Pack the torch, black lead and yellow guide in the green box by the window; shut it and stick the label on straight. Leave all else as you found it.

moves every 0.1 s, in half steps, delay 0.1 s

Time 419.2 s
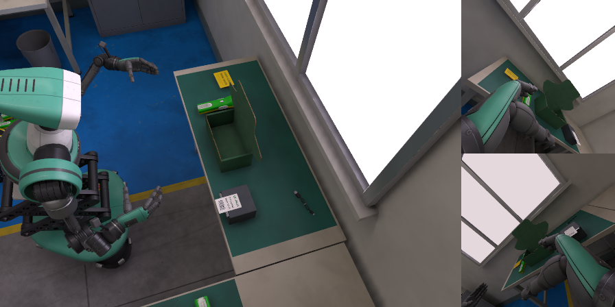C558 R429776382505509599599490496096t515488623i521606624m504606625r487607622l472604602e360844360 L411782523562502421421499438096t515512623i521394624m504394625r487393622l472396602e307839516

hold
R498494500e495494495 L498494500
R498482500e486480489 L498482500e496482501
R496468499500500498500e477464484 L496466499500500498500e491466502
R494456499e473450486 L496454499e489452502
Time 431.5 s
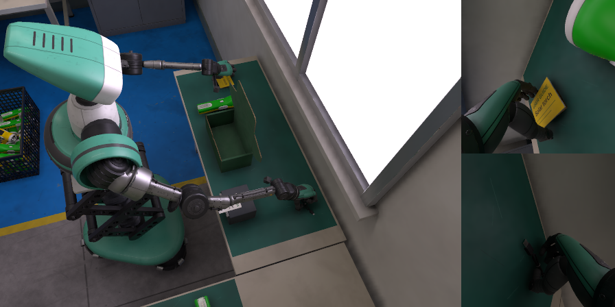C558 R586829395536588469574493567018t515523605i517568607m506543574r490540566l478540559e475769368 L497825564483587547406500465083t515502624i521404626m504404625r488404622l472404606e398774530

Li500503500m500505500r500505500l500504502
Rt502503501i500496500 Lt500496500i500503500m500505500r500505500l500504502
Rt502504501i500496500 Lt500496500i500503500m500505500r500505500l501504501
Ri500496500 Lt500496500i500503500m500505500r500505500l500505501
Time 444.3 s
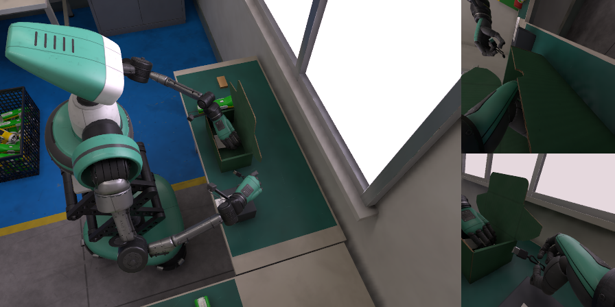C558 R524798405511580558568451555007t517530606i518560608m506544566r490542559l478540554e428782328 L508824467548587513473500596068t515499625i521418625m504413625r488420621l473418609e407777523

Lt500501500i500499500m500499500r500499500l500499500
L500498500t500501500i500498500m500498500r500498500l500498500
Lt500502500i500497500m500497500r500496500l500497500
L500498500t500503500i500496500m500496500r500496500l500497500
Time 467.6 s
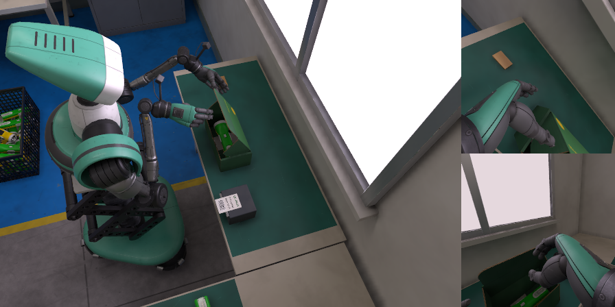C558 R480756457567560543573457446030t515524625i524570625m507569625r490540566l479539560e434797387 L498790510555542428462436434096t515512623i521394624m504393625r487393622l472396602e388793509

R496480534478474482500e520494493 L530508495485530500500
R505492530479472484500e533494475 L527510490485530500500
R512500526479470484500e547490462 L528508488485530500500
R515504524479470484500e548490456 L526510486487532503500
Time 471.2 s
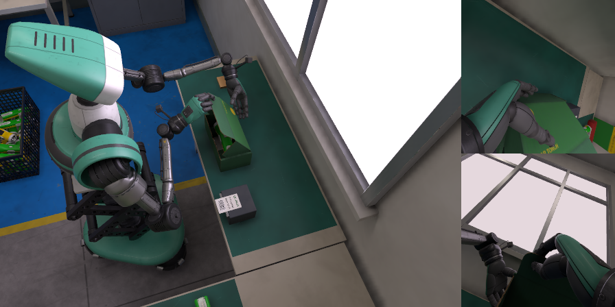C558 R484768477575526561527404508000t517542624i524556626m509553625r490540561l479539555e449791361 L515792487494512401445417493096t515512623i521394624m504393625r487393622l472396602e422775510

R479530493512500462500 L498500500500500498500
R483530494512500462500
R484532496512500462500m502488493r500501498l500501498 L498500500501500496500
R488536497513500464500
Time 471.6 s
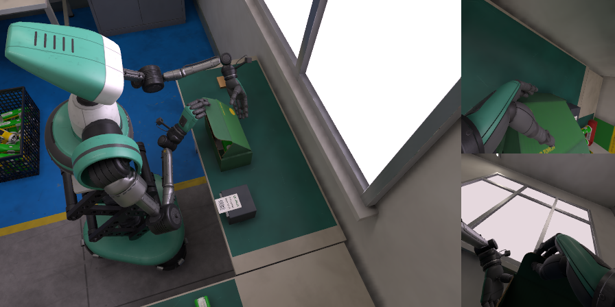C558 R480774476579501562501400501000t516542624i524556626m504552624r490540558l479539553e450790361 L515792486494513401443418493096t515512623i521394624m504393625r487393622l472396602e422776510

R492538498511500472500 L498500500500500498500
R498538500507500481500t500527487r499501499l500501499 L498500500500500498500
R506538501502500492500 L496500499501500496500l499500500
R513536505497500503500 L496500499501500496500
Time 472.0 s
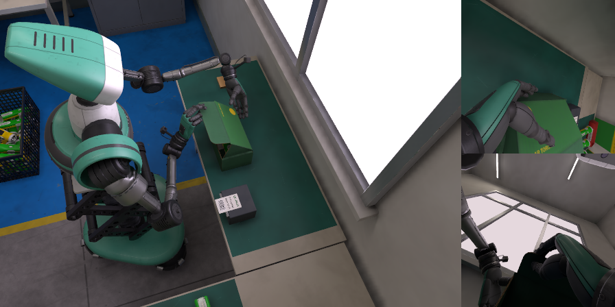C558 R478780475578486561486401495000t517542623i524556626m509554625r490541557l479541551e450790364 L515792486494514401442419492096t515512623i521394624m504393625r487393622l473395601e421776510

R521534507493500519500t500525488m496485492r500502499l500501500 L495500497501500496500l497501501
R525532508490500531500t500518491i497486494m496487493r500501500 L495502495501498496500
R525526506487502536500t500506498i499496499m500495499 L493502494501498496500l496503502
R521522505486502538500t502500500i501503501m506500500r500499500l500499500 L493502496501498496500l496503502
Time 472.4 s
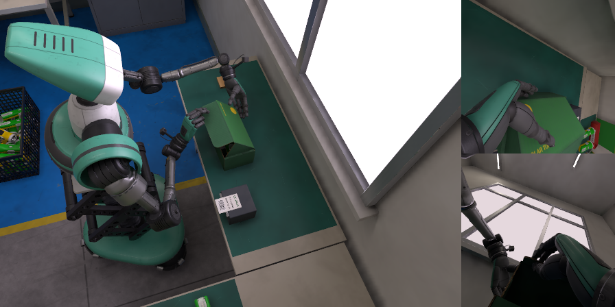C558 R480786476578502562502400500000t515540624i524553625m507556625r490542556l478542551e448791363 L514792487495517402437423491096t515512623i521394624m504393625r488393622l474393601e419778510

R519522505486502540500t502501499i500505501m502500500r500499500 L493502494501498496500
R517524506486502540500t501503499i500501500m500496498 L493504496500498494500l496504503
R515522506486500540500t501504498i499500499m499493497 L493504496500498494500
R513522505484500541500t501504498i499501499m499493497 L491504496501498494500l496505503
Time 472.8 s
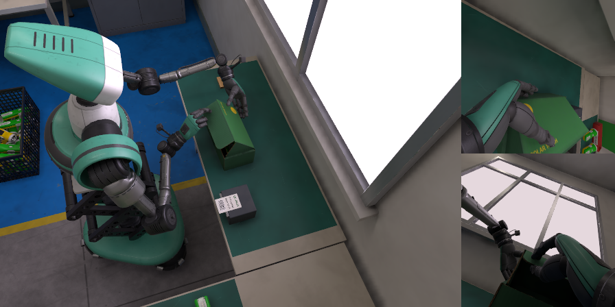C558 R481789476576523561524403507015t516534625i525560627m512567627r490541556l478541551e445792361 L513792486495518402433427490096t515512623i521394624m504393625r487393622l473393600e418779510

R515522506483500543500t501499498i499507499m497496497r500499504l501499502 L487504493502498490500l496506504
R513524507485500544500t501496498i500513499m494498497l501499505e492504498 L485504492503498486500l496507504
R509522506485500542500t501498497i500510499m493495496r500499507 L482506491505498481500l495507504
R501518502487500536500t500495499i500504500m495498498 L480508491507498473500
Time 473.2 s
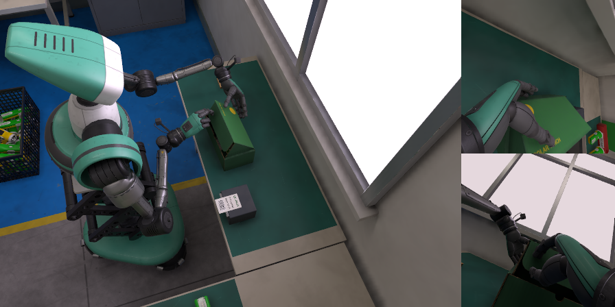C558 R482794477565550557551416516027t516527624i524570625m508568623r490540561l478540555e442793359 L511793486498523403424437487096t515512623i521394624m504393625r487393622l471397603e412784509

R495522497491500527500t499497500m496500500r500500504l500500502 L478510490508498469500
R491526496494500517500t499499501r500500502l500500502 L480512491510498468500
R493528496495500511500m498502502r500500502 L484514492510498469500
R493524496l500500502 L487514493507498473500t497500500
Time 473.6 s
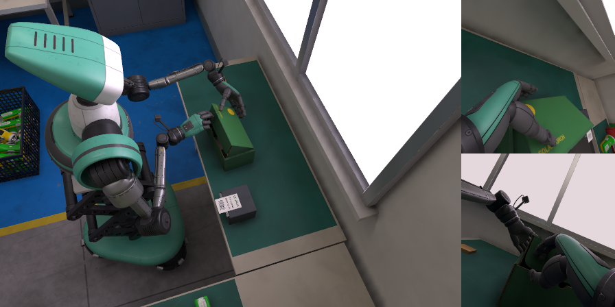C558 R480799476557561555561424521028t515524624i524569625m505566623r490540565l478540557e440794359 L508795485504530405412455482096t518513623i521394624m504393625r487393622l469399604e405788508

R489512495499500504500m499504503 L489514493505498479500t495499500l499501500
R480498491m499505503 L491512494504500484500t494499500
R468488488m500506503l501500501 L493512494503500488500t493499500l500501500
R458486485m501503501e486502490 L495508497502498490500t492498500l500499499
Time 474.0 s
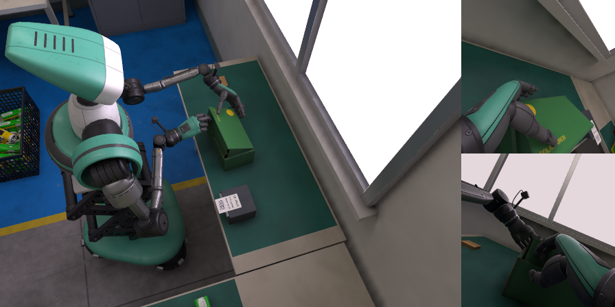C558 R475800474556563555563425521030t515524624i524569625m504570626r490540566l478540559e437795357 L507797484509533406407470481096t519514623i521394624m504393625r487393622l469399604e399792505

R469488490m502500499e493500494 L495506497t492497500l501499499
Rm502499499 L497504497499500496500t492497500l502499499
Lt493497500l502500500
Lt493497500l503505503
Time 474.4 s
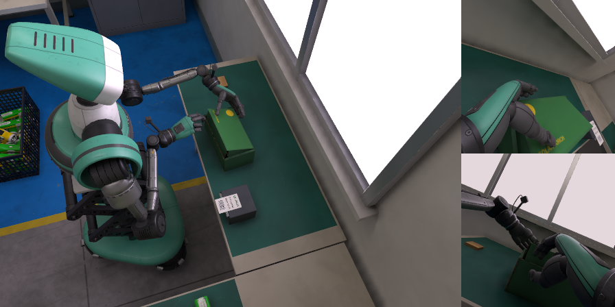C558 R471799473556563555563425521030t515524624i524569625m506570625r490540566l479540559e436795356 L506797484510533406406473480096t516513623i521394624m504393625r487393622l471398602e397792505

R501500496500502500500 L498504500l503503502
R503502480500504500500 L496508499503496495500t493497500l503508503
R507504456499506498500 L494514499505492489500t493497500l502507503
R511506431497508495500 L490518498506490483500
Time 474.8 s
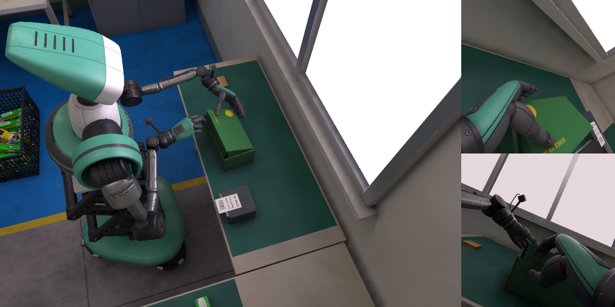C558 R472799469557563553563425520030t515524624i524569625m506570625r490540566l479540559e435794352 L506798484514534407406476477096t514513622i521394624m504393625r487393622l474404605e395793504

R516508411497510495500 L488520497508490477500l500504502
R518510402498512493500e501462422 L490518498511492472500
R517512399496514493500e505456423 L491518496512496470500t496496500l499501500
R517512399496512491500 L493518496511498472500e474508489
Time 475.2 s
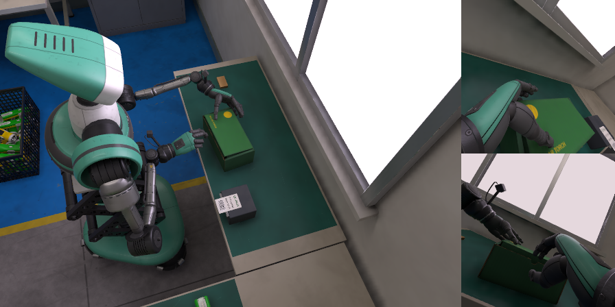C558 R476801449564561547562423517030t515524624i524569625m506570625r490540566l479540559e435786336 L504801484525537411404495472096t512512622i521394624m504393625r487393622l475407607e388796499

R517512399496512491500 L495516497508500475500t497495500l499499500e477502502
R519512398496512491500 L497512497507500481500t498496501l499499500e483500504
R519512398495510488500 L499512498505500489500t495496500l499493498
R518514397495510488500 L501508496500498498500t495497500l498491496
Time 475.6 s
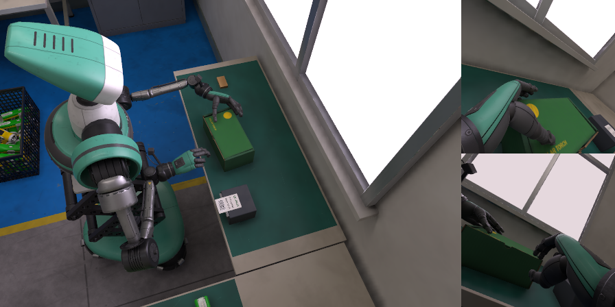C558 R480804427571558540557419514030t515524624i524569625m506570625r490540566l479540559e436773322 L504803484529538412404509472096t519510623i521394624m504393625r487393622l474404606e385796500

R518514397495510488500 L503504497498498508500t495498500l499492496
R518514397495510488500 L505498497494500517500t497498500l499495497
R518512397495510488500 L506494500490500522500l499497498
R517512397494510490500 L504490501490498524500t496500500
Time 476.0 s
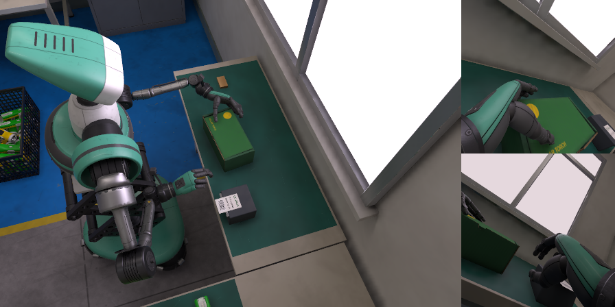C558 R484806405578553533551415514030t515524624i524569625m506570625r490540566l479540559e437759312 L505802484525537411404497472096t516508623i521394624m504393625r487393622l473398603e387796502

R517512399494508492500 L504490501492498523500t497503500l499496498
R517510405493506496500 L502490500494500515500t499504500
R515508417494504500500 L502494500496500509500t502503500l499495497
R511504439 L501496502497500505500l500499499
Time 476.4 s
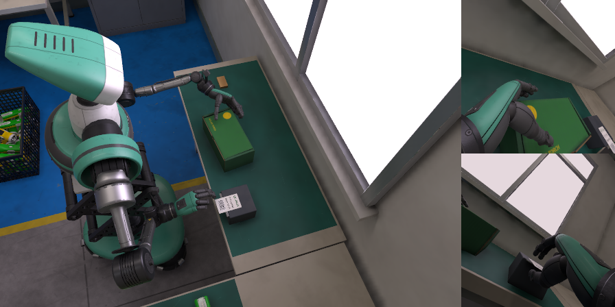C558 R487808388581552528549414515030t515524624i524569625m506570625r490540566l479540559e438749309 L505801484521535409405485472096t513512623i521394624m504393625r487393622l472395602e389794504

R508502461498502501500 Ll500501501
R505502481
hold
hold
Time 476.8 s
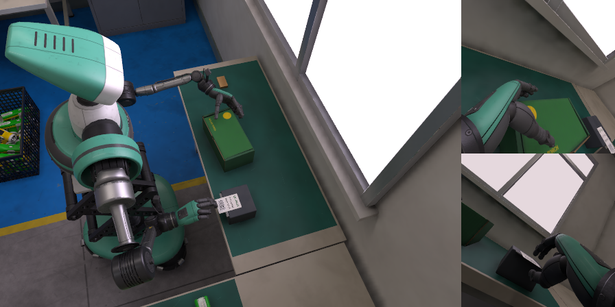C558 R488809380581553527550415516030t515524624i524569625m506570625r490540566l479540559e440742307 L505800484521535409406483472096t515512623i521394624m504393625r487393622l472396602e390794505

hold
R517502506t500501500i500498500m500499500
R532504512t500504499m500498499
R538502514t500501500i500498500m500498500
R534502513t500504500i500495500m500495500
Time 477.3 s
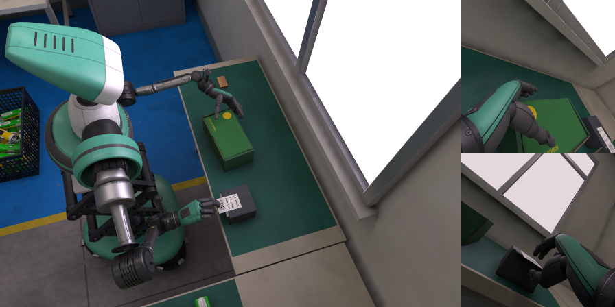C558 R492810382581553526550415516027t515526624i524568625m506568625r490540566l479540559e440744308 L505800484521535409406483472096t515512623i521394624m504393625r487393622l472396602e390794505

R529500509i500495500
R521500507i500495500m500495500
R512500503t500503500i500495500m500495500
R506500501t500503500i500495500m500495500
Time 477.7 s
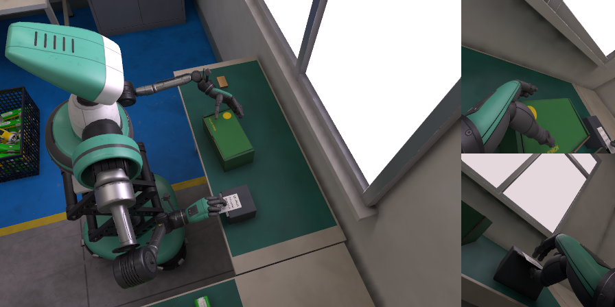C558 R498810384581553527550415516020t515529624i524563625m506564625r490540566l479540559e440745308 L505800484521535409406483472096t515512623i521394624m504393625r487393622l472396602e390794505

Rt500503500i500495500m500495500
R502498500t500503500i500494500m500495500
Rt500504500i500494500m500495500
Ri500494500m500495500
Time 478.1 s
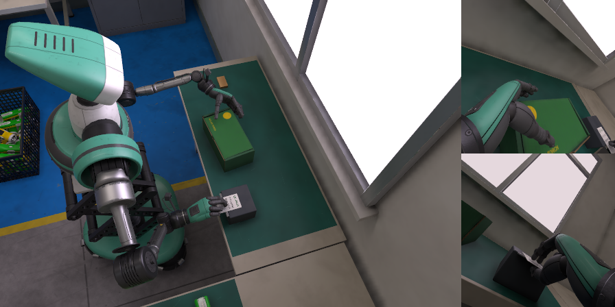C558 R499810384581553526550415516009t515532624i524556626m506557625r490540566l479540559e441745308 L505800484521535409406483472096t515512623i521394624m504393625r487393622l472396602e390794505

Rt500504500i500495500m500495500
Rt500504500i500499499m500496500
R500500500t500504500i499500499m500499500
R500490500t500502500i499495499m500498499 L505498497505500497500
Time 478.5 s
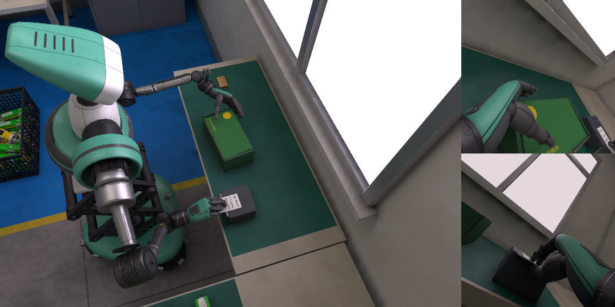C558 R499809384581552527550415516002t515536624i524553626m506553626r490540566l479540559e441745308 L505800484521535409406483472096t515512623i521394624m504393625r487393622l472396602e390794505

R502476500t500505498i498493498m500496497r500501499l500500499 L510494494510502494500
R507462504t500506498r500500497l500500497 L514490493513502491500
R513454507t500508498i499495499m500496499 L516488494515502491500
R517452515r500500497 L518488492515502489500
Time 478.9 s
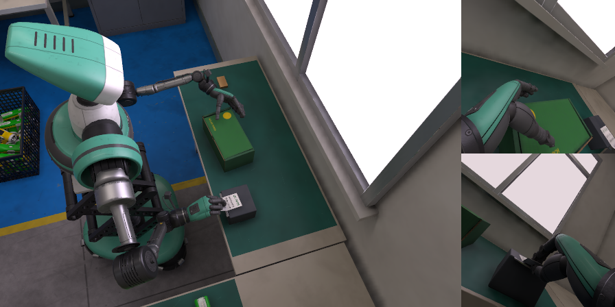C558 R499806384580553526551415516000t515535625i523548624m506550624r490540565l479540558e441741308 L507800483521539411405488472096t515512623i521394624m504393625r487393622l472396602e391794505

R517464529500504500500t501508498i499496499r500500497l500500498 L523488491517502488500
R516482558500508502500t501509497i498494498m499496498l500500498 L523486489520502486500
R516496584500510502500t501511496i498493497m499495497r500500497l500501498 L523484489520502484500
R516490599500506502500t501512496m499494497l501501498e504598534 L523486489520502486500
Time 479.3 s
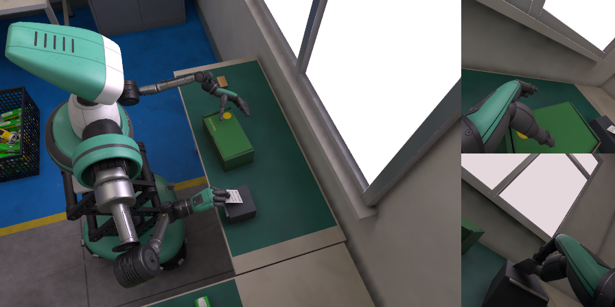C558 R502798391581553524551415515000t515537625i523548625m507550625r490540561l479540555e442742308 L511797482524548416404500473096t515512623i521394624m504393625r487393622l472396602e394793505

R520470600499502504500r500501497l501501498 L523486489520502486500
R522446592499494506500l500501498 L523484491520502486500
R520432583499488506500l500500498 L523486489520504486500
R518432585500486506500r500501498l500501498 L523486489520504486500
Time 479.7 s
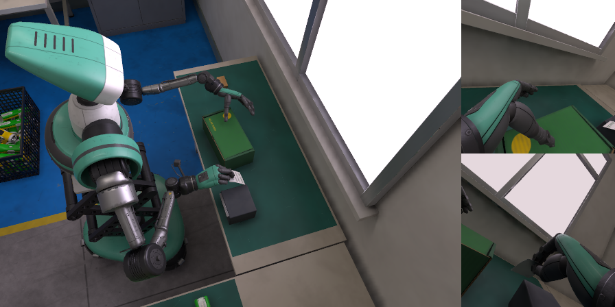C558 R507791413579556523554417516000t515537624i523547624m506549624r490541558l479541553e445760317 L517794479528559424404515476096t515512623i521394624m504393625r487393622l472396602e399791505

R512446594500486506500t501509497i499496498m500496498r500501499 L521486489520502486500
R505470602499488504500t500503499i500499499m500499499r500500501l500500501 L521486491518502486500
R498492607498490501500t500499500i500501500m500501500e527570583 L518488492516502487500
R494506608500492502500t500499500i500501500m500502500e525566591 L516490492515502491500
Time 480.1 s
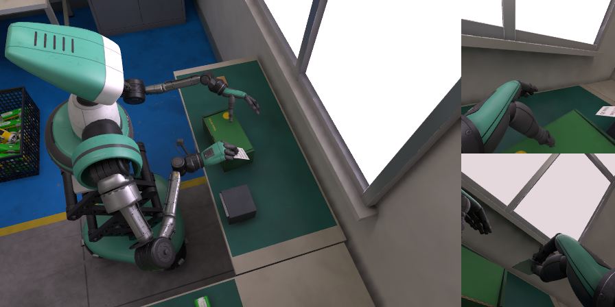C558 R509782430576559529555419520000t515536624i524547624m506549624r491541557l478542551e449769325 L521792478532565431405526480096t515512623i521394624m504393625r487393622l472396602e402791505

R491514603500492502500t500498500i500502500m500502500e519556589 L514490493513500491500
R489526578500494502500t500497500i500503500m500503500 L510494494510500492500
R487538550498496501500t500494500i500508501m500507501r500500501l500500501 L507494496507502496500
R486548521t500493500i500511501m500509501r500499503l500500502
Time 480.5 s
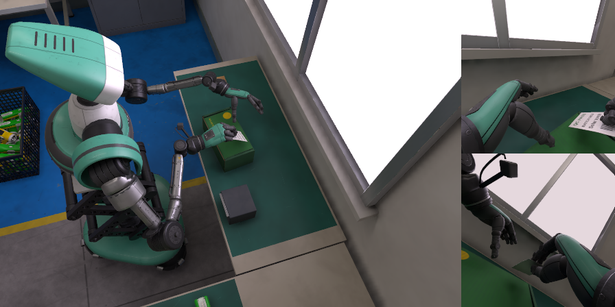C558 R507784451573560532555420524001t515534624i524549624m506551624r491541558l478541553e453781343 L524791477536569437407533484096t515512623i521394624m504393625r487393622l472396602e404790505

R489552503500498500500t500493500i500510501m500508501r500498503l501498505
R491548496r500500505
R493536496
R495520497t501499500i500501500m500501500r500501503l500500502
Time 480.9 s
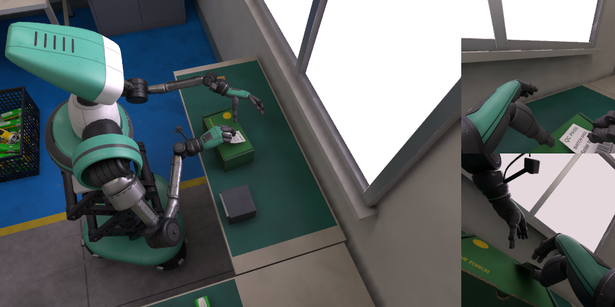C558 R505795453573560533554420525019t514526624i524560625m506561625r491540563l479539557e449785345 L525790476536570438407534485096t515512623i521394624m504393625r487393622l472396602e405789505

Rt501500500l500500502
Rt501501500r499500502
Rt500502500
L501500496
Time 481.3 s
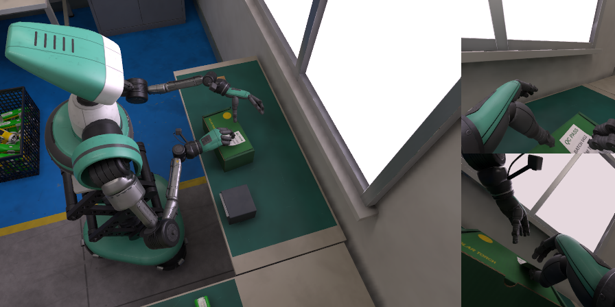C558 R504797453573560533555420525020t515526624i524561625m506561625r490540565l479539559e449785345 L525790477536570438407534485096t515512623i521394624m504393625r487393622l472396602e405789505

R500498502500504500500t500502500 L508504477
R499496506500508500500 L516508454e514500487
R499496506500508500500t500502500 L519512439e516496492
R499496504500506500500 L516516436e516494496
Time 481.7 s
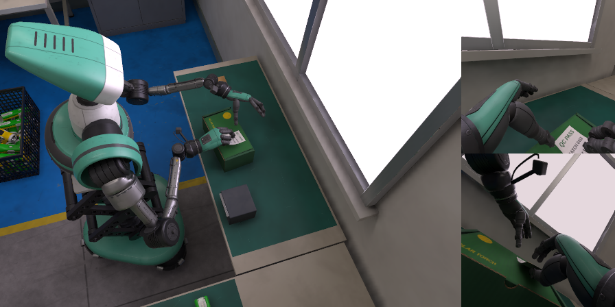C558 R504796454574560531555420523018t515528624i524561625m506561625r490540566l479539560e448786347 L527792470536570438407534485096t515512623i521394624m504393625r487393622l472396602e407789503

L504522451e503496503
L490528473e491504504
L490528489
L495524497
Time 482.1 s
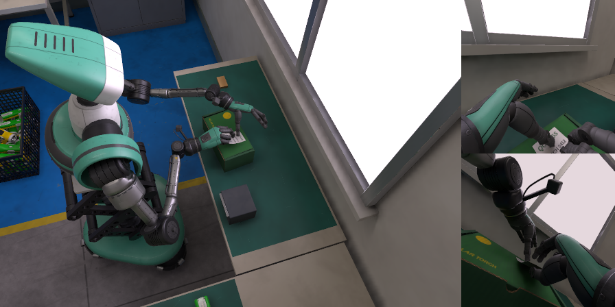C558 R504796454574560529556420522016t515530624i524561625m506561625r490540566l479539560e448787348 L528796462536570438407534485096t515512623i521394624m504393625r487393622l472396602e407789503

L498518500
Rt500500499
L500512498t493501499
Lt491501499
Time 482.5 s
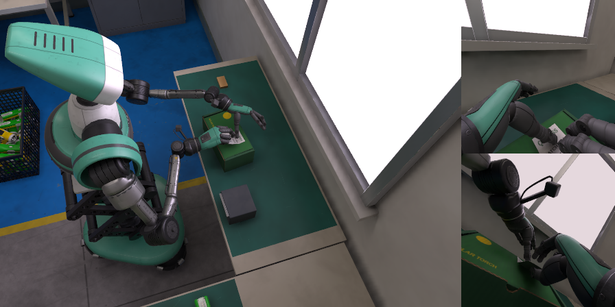C558 R504796454574560529556420522017t515529624i524561625m506561625r490540566l479539560e448787348 L527798462535570438407533485096t521511623i521394624m504393625r487393622l472396602e406789503

R498498500500500502500 Lt490501499
R497498497499500504500t499500500 Lt489501499
R495498497499500506500e507494498 Lt488501499
R495498497496500509500 Lt487501499
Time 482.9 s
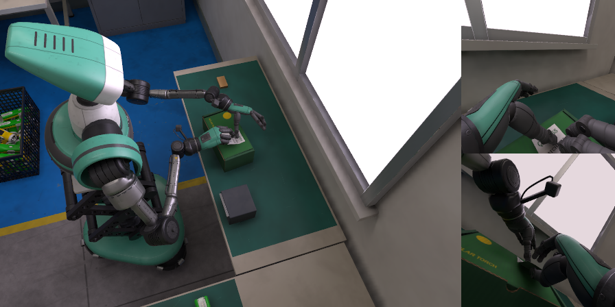C558 R504796454573561529557421522017t515529624i524561625m506561625r490540566l479539560e449786348 L527798462535570437407533485096t520512623i521394624m504393625r487393622l472396602e407789503

R495498497495500511500 Lt486501498
R494498499495500513500 Lt486500498
R493498496491500518500 Lt485500498
R491498496488500524500t500501501
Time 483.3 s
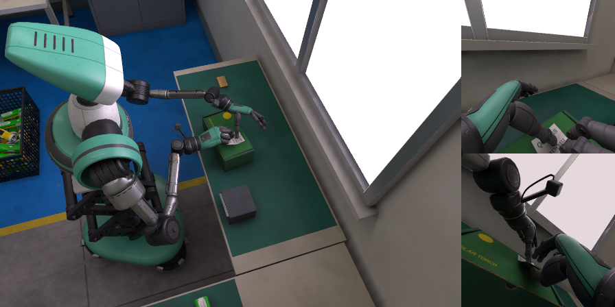C558 R503796453569567527562426525017t514529624i524561625m506561625r490540566l479539560e449786348 L527798461535569437407533484096t519512623i521394624m504393625r487393622l472396602e407789503

R483498494490500524500t501503501 Lt488501498
R476496490491500518500 Lt487501498
R465492485495500511500
R454488478t500498500i500503500m500503500 Lt488501498
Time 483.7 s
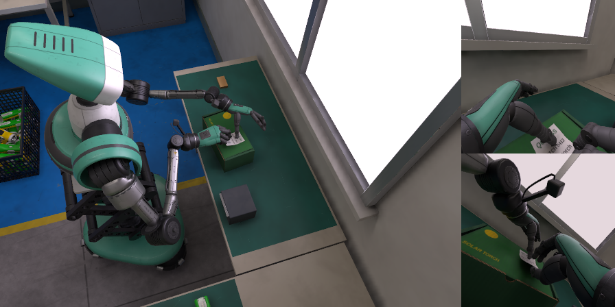C558 R498796451557579522573439530014t515532625i524561625m506561625r490540566l479539560e449786347 L527797461535569437407533484096t519512623i521394624m504393625r487393622l472396602e407789503

R446488476501500496500t500492500i500508500m500508500e484498475 Lt489501498
R448488479504500491500i500508500 Lt490501498
R468492486504500493500 Lt488501498
Lt494502499
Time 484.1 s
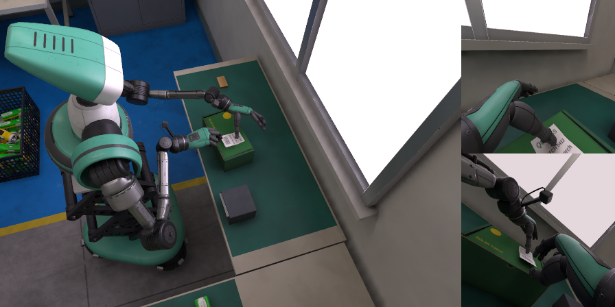C558 R487793446559577523571436529028t515525625i524568625m506568625r490540566l479539560e445786342 L527798461535569437407533484096t519512623i521394624m504393625r487393622l472396602e407790503

Lt495502499
Lt492501498
Lt492501498
hold
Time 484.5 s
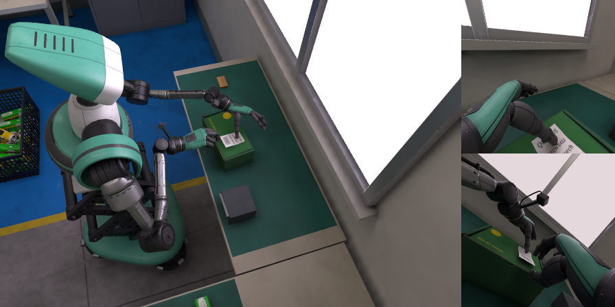C558 R487793446560577523571436529030t515524625i524569625m506569625r490540566l479539560e445785342 L527798462535570437407533484096t521512623i521394624m504393625r487393622l472396602e406790503

R496502499t500496500i500505500m500505500 L501502502
R487504495t500490500i500510500m500511500 L503490503t493502499
R480506491t500485500i500515500m500515500 L507484506t493501499
R476508490t500484500i500516500m500516500 L509484506t495500500
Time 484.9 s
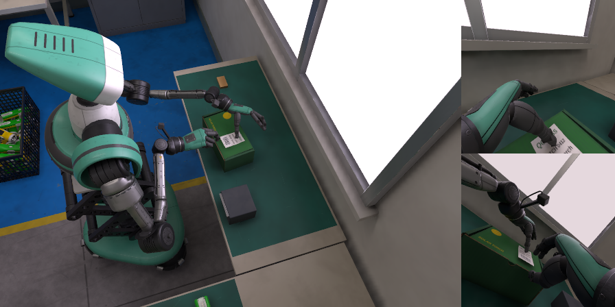C558 R486794446560577523571436529038t515521625i524574625m506574626r490540566l479539560e445786342 L528797461535570438407533485096t517513622i521394624m504393625r487393622l472396602e407789503

R474508489i500511500 L509498504t499499501
R470510486 L509514504
R472510487 L505520503t499499501
R478508490 L502516500t500499501
